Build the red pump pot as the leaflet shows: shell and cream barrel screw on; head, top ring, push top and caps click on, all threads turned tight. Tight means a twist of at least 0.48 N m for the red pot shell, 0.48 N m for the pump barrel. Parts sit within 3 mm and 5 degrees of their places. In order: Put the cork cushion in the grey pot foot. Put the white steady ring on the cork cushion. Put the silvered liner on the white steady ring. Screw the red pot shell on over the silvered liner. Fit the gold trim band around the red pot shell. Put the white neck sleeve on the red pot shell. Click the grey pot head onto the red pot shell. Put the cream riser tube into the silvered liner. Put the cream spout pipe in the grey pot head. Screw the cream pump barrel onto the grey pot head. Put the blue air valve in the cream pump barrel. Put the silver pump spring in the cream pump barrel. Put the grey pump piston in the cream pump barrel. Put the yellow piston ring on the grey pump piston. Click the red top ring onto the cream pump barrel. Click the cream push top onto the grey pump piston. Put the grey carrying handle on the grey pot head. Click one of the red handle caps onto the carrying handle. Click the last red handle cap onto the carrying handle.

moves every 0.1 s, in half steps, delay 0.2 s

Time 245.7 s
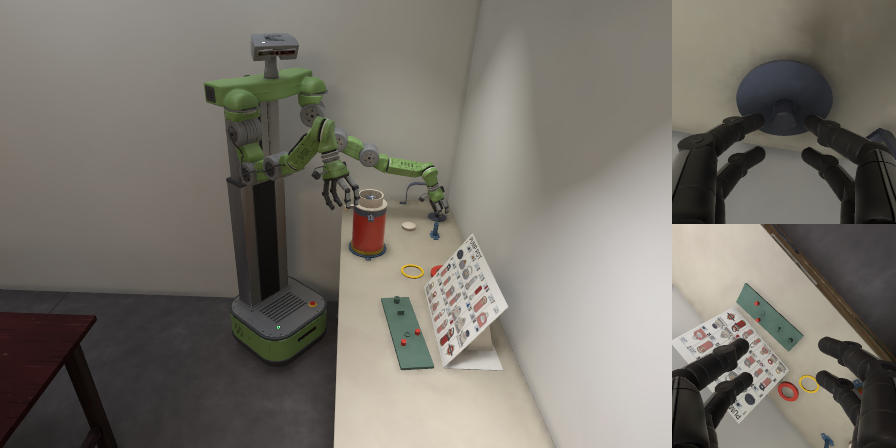C529 R509662574529591471437541567064t519460646i518540646m482540646r482460646e448652635 L645758747540591510477499597036t519526646i518474647m482474647r482526647e545680744

hold
Lt500498500i500503500m500503500r500497500
Lt500496500i500505500m500505500r500494500
Lt500496500i500505500m500505500
Lt500496500i500505500m500505500r500494500
Lt500496500i500505500m500505500r500494500
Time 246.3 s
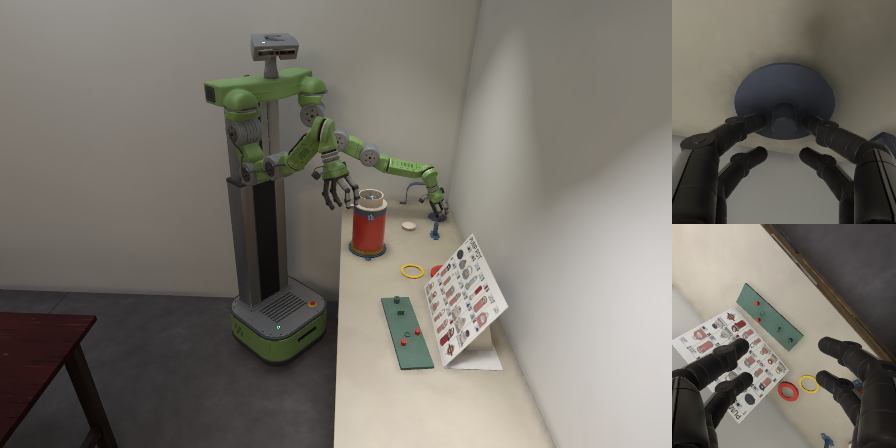C529 R509662574529591471437541567064t519460646i518540646m482540646r482460646e448652635 L645759747540591510477499597029t519523646i518478647m482478647r482522647e545680744

Lt500496500i500505500m500505500r500494500
Lt500496500i500505500m500505500r500494500
Lt500498500i500501500m500505500r500494500
Lt500501500m500505500r500494500
Lm500505500r500494500
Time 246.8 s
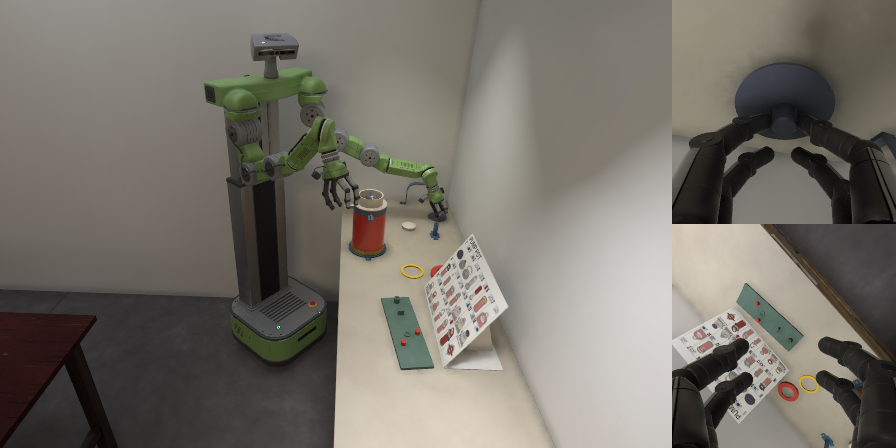C529 R509662574529591471437541567064t519460646i518540646m482540646r482460646e448652635 L645759747540591510477499597021t519519647i518482647m482484647r482514647e545680744

Lm500505500r500494500
Lm500505500r500494500
Lm500505500
Lm500505500
Lt500498500i500504499m500503499r500497499
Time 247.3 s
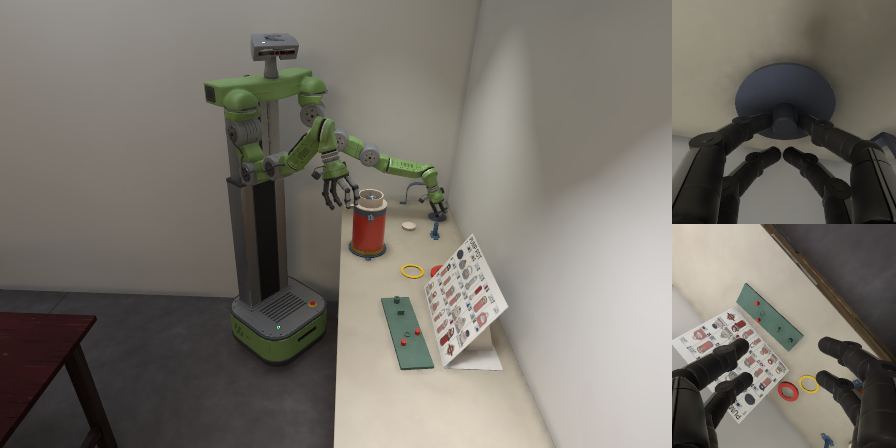C529 R509662574529591471437541567064t519460646i518540646m482540646r482460646e448652635 L645759747540591510477499597022t519520647i518481647m482491647r482506647e545680744

Lt500494498i500509497m500507496r500491496
Lt500491497i500514495m500511494r500486493
Lt500490497i500514495m500513494r500486493
Li500514495m500513494r500486493
Lt500491497
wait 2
L496476499
L496454499
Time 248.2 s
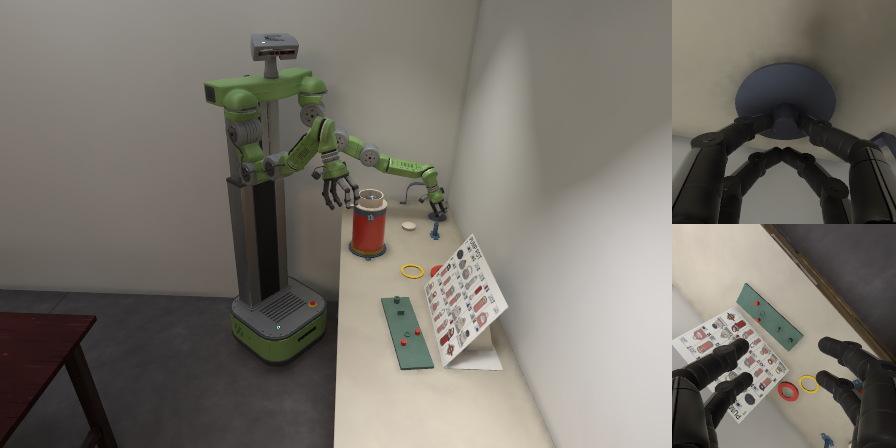C529 R509662574529591471437541567064t519460646i518540646m482540646r482460646e448652635 L645759747540591510477499597019t519518647i518484646m482493646r482504647e545680744

L489438500
L479432499
L459426500
L441420499
L432416499
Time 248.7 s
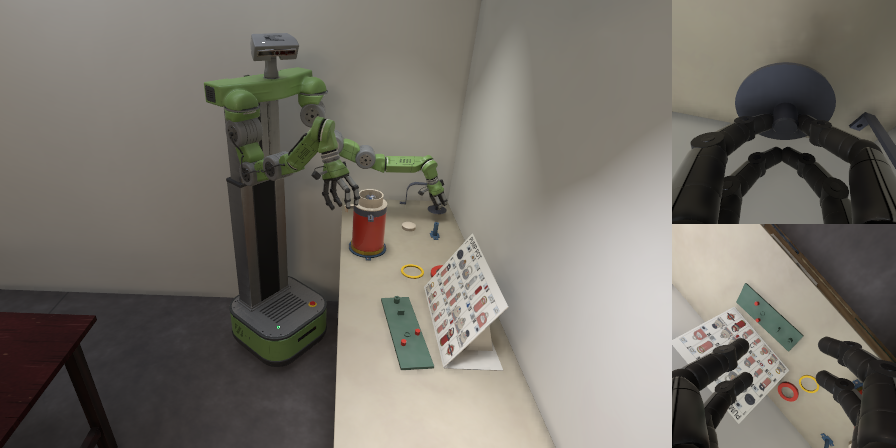C529 R509662574529591471437540567064t519460646i518540646m482540646r482460646e448652635 L641744747541591510477500597019t519518647i518484646m482493646r482504647e538684744

L432410499
L435408499
L436406497
L439408497
L445414497
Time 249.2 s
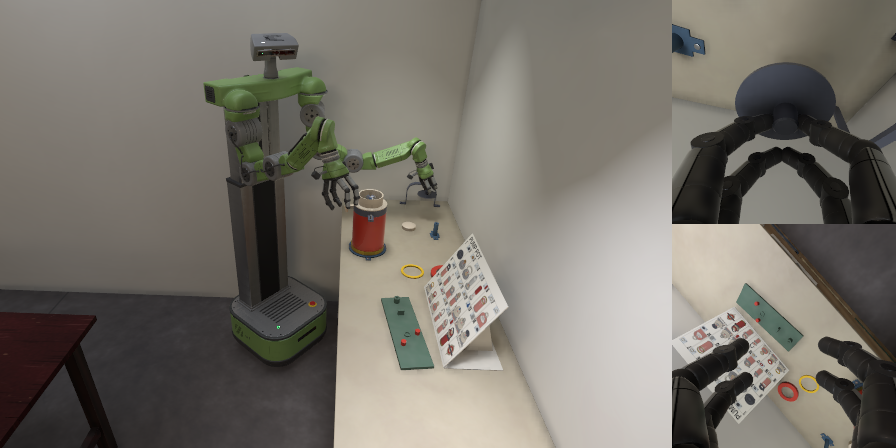C529 R509661574529591471437540567064t519460646i518540646m482540646r482460646e448652635 L624721747541591510477500597019t519518647i518484646m482493646r482504647e524688744

L456432500
L470454499
L483476500
hold
hold
